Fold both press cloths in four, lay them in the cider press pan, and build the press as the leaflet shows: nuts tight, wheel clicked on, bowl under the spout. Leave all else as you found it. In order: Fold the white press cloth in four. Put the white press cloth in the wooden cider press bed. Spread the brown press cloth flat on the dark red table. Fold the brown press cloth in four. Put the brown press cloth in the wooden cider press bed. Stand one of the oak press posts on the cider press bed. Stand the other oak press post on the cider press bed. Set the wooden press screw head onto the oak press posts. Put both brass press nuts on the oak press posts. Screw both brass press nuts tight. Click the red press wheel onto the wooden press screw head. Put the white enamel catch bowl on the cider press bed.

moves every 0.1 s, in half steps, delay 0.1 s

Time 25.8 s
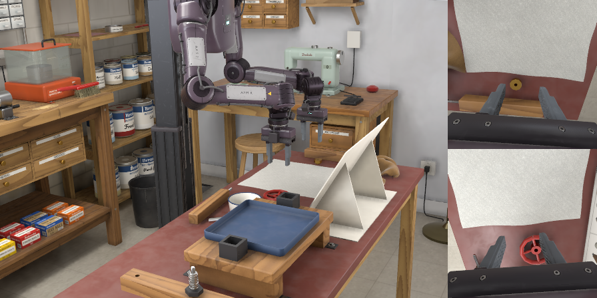C518 R539666713500600500586500450056e473593679 L577666779500600500414500551056e506600824

hold
hold
R500500500
hold
hold
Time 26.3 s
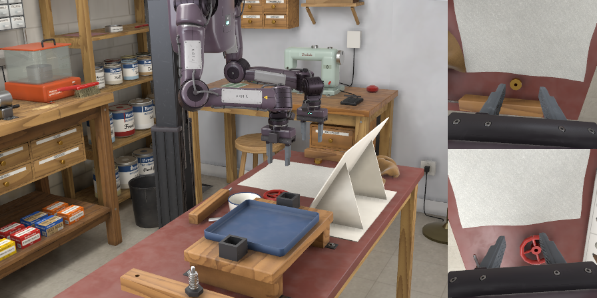C518 R539666713500600500586500449056e470595685 L578666779500600500414500551056e506601824

R495528503 L496530499
R491560504 L492560498
R491570504 L491572502
R493570503 L492570500
R492568500500502498500 L492568500
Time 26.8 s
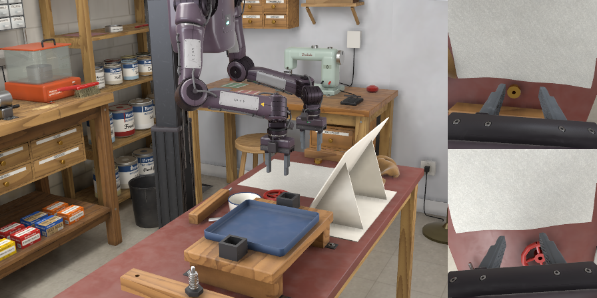C518 R538676714499600500586500449056e468594681 L576677779500600500414500551056e511600830

R492562500 L492562500
R494548501 L496546501
R498532502 L498530502
R498516502 L498514502
L496508501500502500500
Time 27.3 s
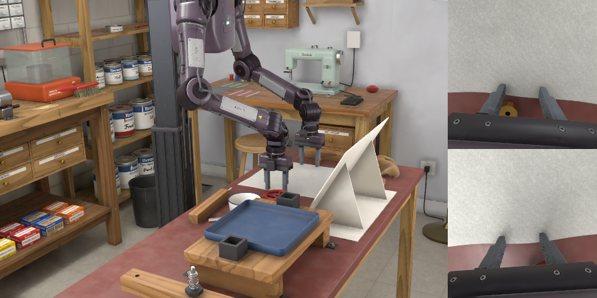C518 R537691714500600500586500449056e471593680 L576691779500600500414500551056e517598832

hold
R498506500500500500500
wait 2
L496506501
R498506502500500500490 L496504501500500500490
R498506502500500500490 L496504501500500500490
R498506500500500500490 L496504501500500500490
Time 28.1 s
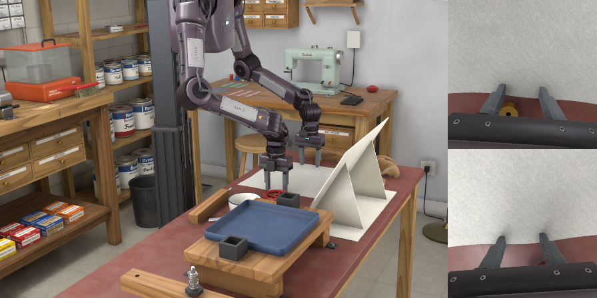C518 R537691714500600500586500449056e471593680 L576691779500600500414500551056e517598832

hold
R496506499500500500490
R496506501500500500490 L496504501500500500490
R494506501500500500490 L498504502500500500490
R496506499498500500490 L498504502500500500490
